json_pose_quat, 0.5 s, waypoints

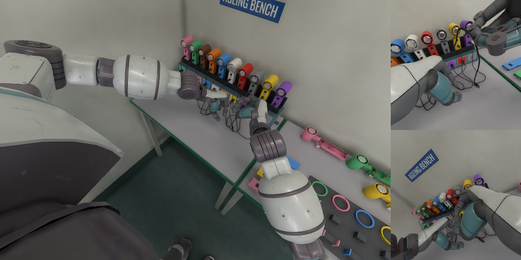R 599 157 237, 29 86 -42, 95 -32 0, 0, tips 25 47 133, 30 63 135, 9 56 78. L 612 219 110, -5 -34 -94, -98 21 -2, 11, tips 21 -35 154, 23 -80 155, 9 -54 93. Base. Camera 106 39 743, 48 31 -82, 54 -84 0
{"right": {"position": [0.599, 0.157, 0.237], "rotation": [0.313, -0.684, -0.493, -0.437], "gripper": 0.000, "thumb": [0.025, 0.047, 0.133], "index": [0.030, 0.063, 0.135], "middle": [0.009, 0.056, 0.078]}, "left": {"position": [0.612, 0.219, 0.110], "rotation": [0.128, 0.619, -0.766, 0.118], "gripper": 0.011, "thumb": [0.021, -0.035, 0.154], "index": [0.023, -0.080, 0.155], "middle": [0.009, -0.054, 0.093]}, "base": [0.000, 0.000, 0.000]}

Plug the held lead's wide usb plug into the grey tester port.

{"right": {"position": [0.599, 0.157, 0.236], "rotation": [0.314, -0.684, -0.493, -0.436], "thumb": [0.026, 0.057, 0.128], "index": [0.030, 0.054, 0.129]}, "left": {"position": [0.652, 0.204, 0.107], "rotation": [0.197, 0.363, -0.897, 0.154], "gripper": 0.012}}
